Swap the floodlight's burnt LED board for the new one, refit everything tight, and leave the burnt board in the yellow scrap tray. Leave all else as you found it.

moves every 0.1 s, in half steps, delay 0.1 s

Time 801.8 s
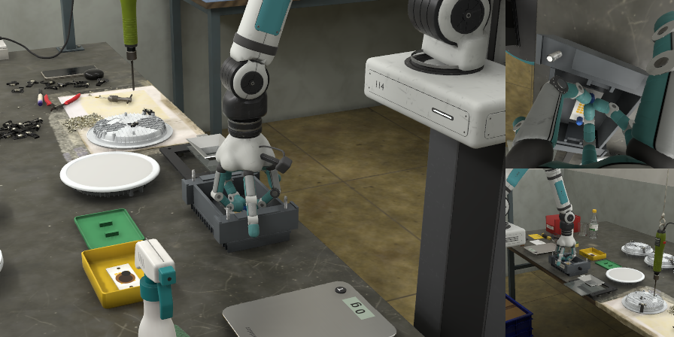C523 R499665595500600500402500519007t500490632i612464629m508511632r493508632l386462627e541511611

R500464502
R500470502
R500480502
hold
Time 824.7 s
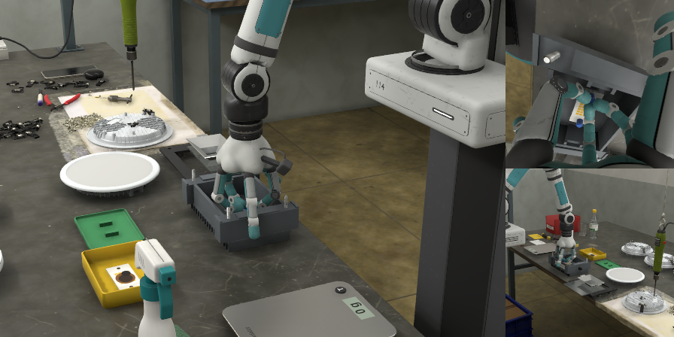C523 R499668595500600500402500519007t500490632i612464629m508510632r493508632l386462627e539512610

R502488501
R502472501
R502462501
R501462504
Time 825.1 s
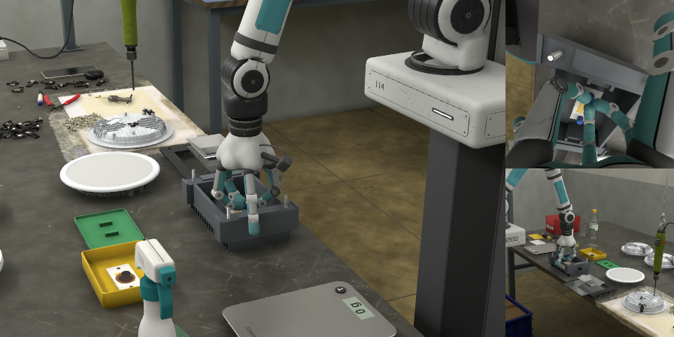C523 R499665595500600500402500519007t500490632i612464629m508510632r493508632l386462627e541511611

R500466502
R500474502
R500486502
hold
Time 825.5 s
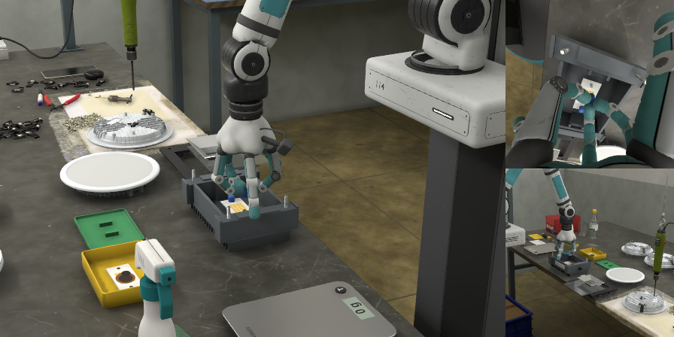C523 R499658596500600500402500519007t500490632i612464629m508510632r493508632l386462627e547507613

hold
hold
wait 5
R502518500
R500536498
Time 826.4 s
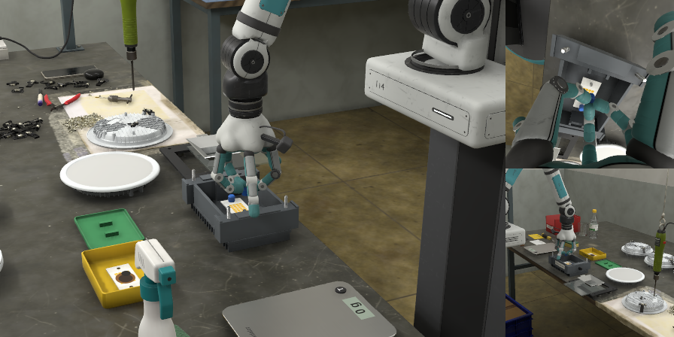C523 R499657596500600500402500519007t500490632i612464629m508510632r493508632l386462627e547507613

R500540498
R500536500
R502528501
R502518501
